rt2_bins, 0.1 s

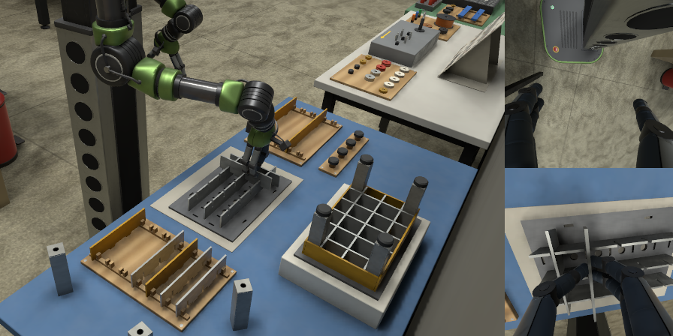R 430 -132 65, -5 -11 -99, -19 -97 12, 0, tips 0 -6 144, 12 8 146, -12 8 146. L -49 223 78, -10 0 -99, -99 5 10, 126, tips 0 75 145, 12 -74 147, -12 -74 147. Base. Camera 727 -1098 822, -24 77 -60, 93 36 9

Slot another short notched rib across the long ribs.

0 128 128 128 128 128 128 255 128 128 128 128 128 128 128 128 128 128 128 128 128 128 128 0 128 128 128 128 128 128 128 128 128 128 128 128
